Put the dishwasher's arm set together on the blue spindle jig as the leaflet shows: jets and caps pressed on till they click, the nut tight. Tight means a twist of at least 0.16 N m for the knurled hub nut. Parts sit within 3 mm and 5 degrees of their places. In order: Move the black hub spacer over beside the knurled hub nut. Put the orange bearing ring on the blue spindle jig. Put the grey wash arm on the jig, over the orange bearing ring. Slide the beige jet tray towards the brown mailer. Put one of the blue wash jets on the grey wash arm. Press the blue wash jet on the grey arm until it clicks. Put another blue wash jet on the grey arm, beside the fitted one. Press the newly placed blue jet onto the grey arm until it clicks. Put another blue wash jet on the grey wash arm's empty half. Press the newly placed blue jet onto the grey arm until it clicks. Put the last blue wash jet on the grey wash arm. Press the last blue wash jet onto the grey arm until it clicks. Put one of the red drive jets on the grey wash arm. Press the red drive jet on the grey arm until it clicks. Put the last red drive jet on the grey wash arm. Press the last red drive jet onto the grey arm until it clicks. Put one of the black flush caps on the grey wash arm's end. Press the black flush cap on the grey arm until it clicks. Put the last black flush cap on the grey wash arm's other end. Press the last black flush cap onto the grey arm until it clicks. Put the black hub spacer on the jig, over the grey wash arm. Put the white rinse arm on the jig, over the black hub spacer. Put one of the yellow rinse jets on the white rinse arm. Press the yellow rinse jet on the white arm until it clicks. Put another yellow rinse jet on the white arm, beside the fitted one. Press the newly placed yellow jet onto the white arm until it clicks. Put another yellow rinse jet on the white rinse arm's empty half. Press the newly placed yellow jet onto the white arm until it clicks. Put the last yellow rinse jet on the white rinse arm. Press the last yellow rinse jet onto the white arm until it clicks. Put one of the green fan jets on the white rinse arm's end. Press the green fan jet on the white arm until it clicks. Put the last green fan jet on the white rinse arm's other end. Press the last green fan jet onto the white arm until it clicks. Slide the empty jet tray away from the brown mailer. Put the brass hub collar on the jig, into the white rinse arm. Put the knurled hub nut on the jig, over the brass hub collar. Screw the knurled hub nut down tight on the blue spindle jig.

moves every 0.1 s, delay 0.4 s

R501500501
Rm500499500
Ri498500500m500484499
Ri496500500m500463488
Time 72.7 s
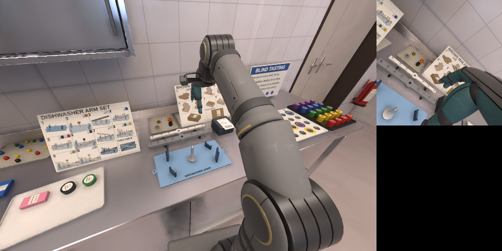C537 R507563362500600500481500598081t513490603i518589604m503590605e531552270

Ri496500500m501452468
Ri497500500m502462463
Rm502482471
hold
Rm500498494
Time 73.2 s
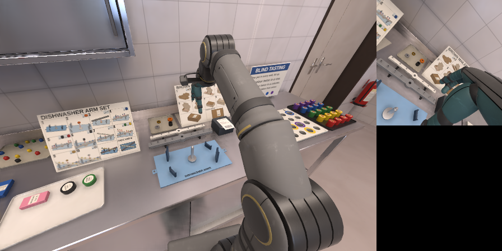C537 R507563362500600500481500598070t513490603i515589604m504555594e531552270

Rm500500496
B505500506
B517500521
B530500538
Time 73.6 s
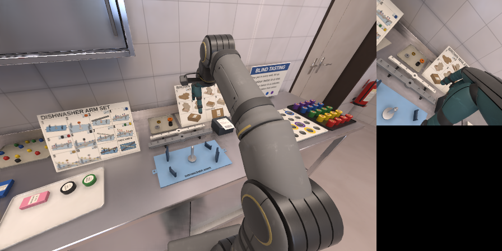C537 R507563362500600500481500598061t513490603i513589604m505537566e531552270

B538501547
B538501546
B528500535
B513500517
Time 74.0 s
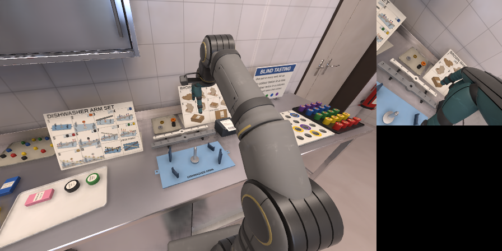C537 R507562362500600500481500598061t513489603i513589604m505537563e531552269

hold
hold
hold
hold
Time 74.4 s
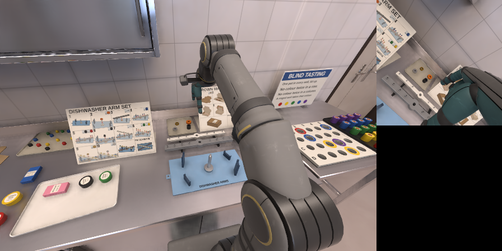C538 R507563362500600499481501598061t513489603i513589604m505537563e531552268

R500500501
hold
hold
R500500502
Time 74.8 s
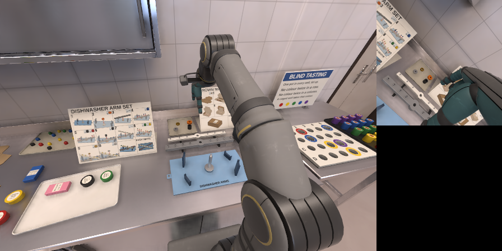C537 R507563362500600500481500598061t513489603i513589604m505537563e531552269

R499503507499501501500
R496507515499504503500
R492514527498507506500
R488522539497510509500
R485531550495513511500
R482540559494516514500
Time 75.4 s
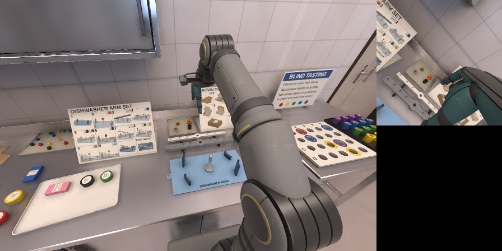C537 R507563362499600499481500598061t513489603i513589604m505537563e531552270

R481550565494518516500
R481560569493521517500
R482569570493523518500
R483577568492524518500
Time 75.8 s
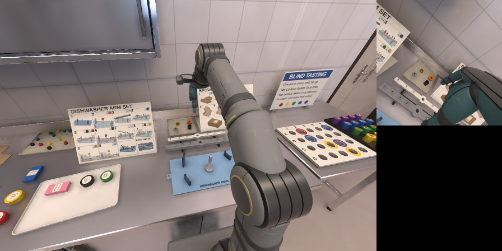C537 R503569373491599496491503600061t513489603i513589604m505537563e529554280

R485583563492524518500
R488585556492524518500
R492585548493524517500
R495581540493522515500
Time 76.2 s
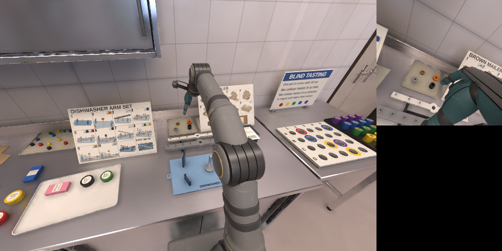C537 R495591398468595492516514598061t513489603i513589604m505537563e523566304

R497573531494520513500
R499563524495517511500
R500549517496514509500
R500534510497509506500
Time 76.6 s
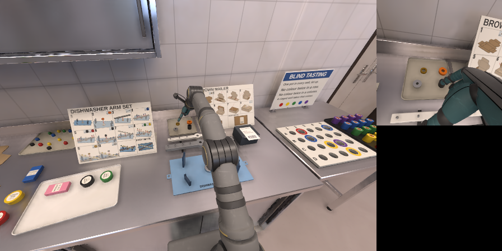C537 R490619416448586494538528588061t513489603i513589604m505537563e521582319

R500519505499505504500
R500508502
hold
hold
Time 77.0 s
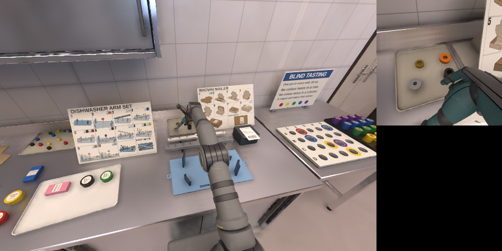C537 R489638424439579499549538579061t513489603i513589604m505537563e520592324

hold
R505503498500497497500e505499500
R510507496500494495500
R515511494500490493500
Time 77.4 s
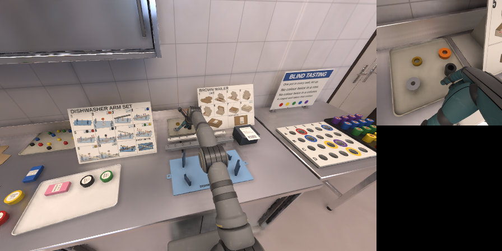C537 R489642426436577501551541576061t513489603i513589604m505537563e520595326

R516513494501488493500
R513514495501490494500
R509513497500494497500
R505512498
R502511499
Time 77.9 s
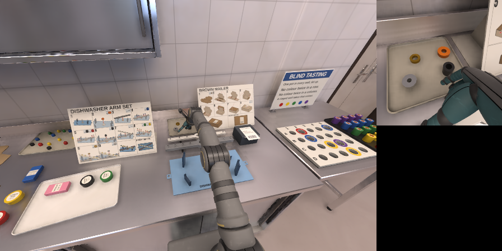C537 R492645424441580497547538580061t513489603i513589604m505537563e523593325

hold
hold
hold
hold
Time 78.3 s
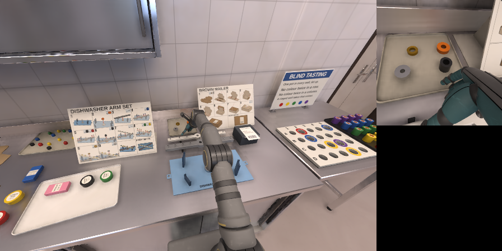C537 R495650423444583493542536583061t513489603i513589604m505537563e524594326

R501499497499499499500
R502499494498498498500
R502499492496497497500
R502499491495497496500
R502499491494497495500
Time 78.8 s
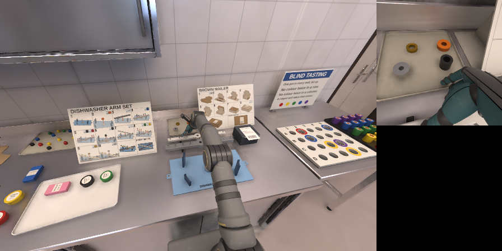C537 R495651423444583493542536583061t513489603i513589604m505537563e524594326

R502498491494497495500
R503498490494497495500i499499500
R503498490494498496500
R502498491495498497500
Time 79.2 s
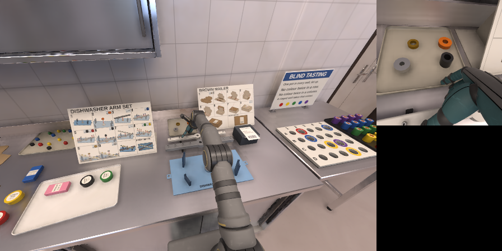C537 R496651420448584486541539583061t513489603i514590604m505537563e524594326

R502498492496498497500i499500500
hold
R501499497498499499500i499499500
hold
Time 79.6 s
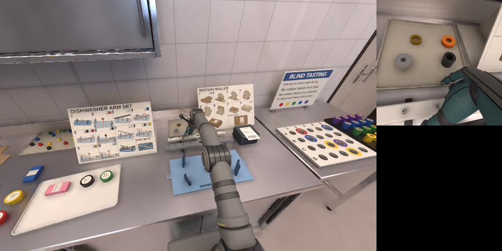C537 R497651417452586480541542581061t513489603i513589604m505537563e523594326

hold
hold
hold
hold
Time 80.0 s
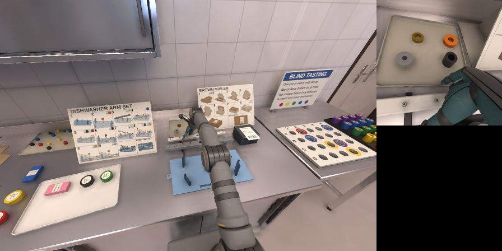C537 R497650415455586476540543581061t513489603i513589603m505537563e522595326

Ri500498500
hold
Ri500497501
Ri500496501
Ri500494502
Ri500493502
Ri500494502
Ri500494501
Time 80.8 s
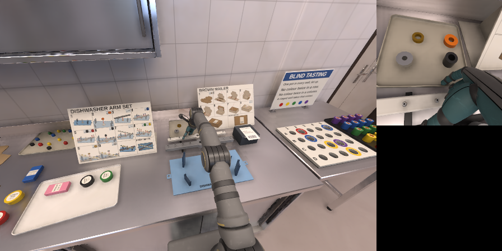C537 R497650415455586476540544581061t513489603i513588603m505537563e523595326

hold
Ri500496501
hold
hold
